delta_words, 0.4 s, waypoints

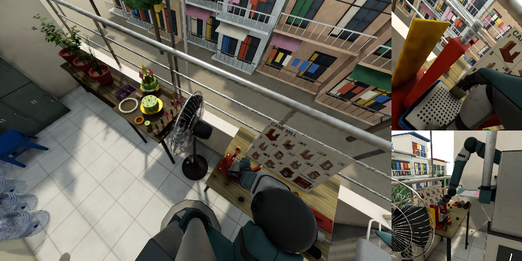R 274 828 199, 0 100 1, 53 -1 85, 92, tips 15 -7 124, 21 101 125, 4 100 125. Base. Head 125 61. Camera 895, 0 87 49, 100 0 0

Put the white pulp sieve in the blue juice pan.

R down 17 near 1 tipaway 0 close 15t500515502i500491502m500495500 B500500500 E500500
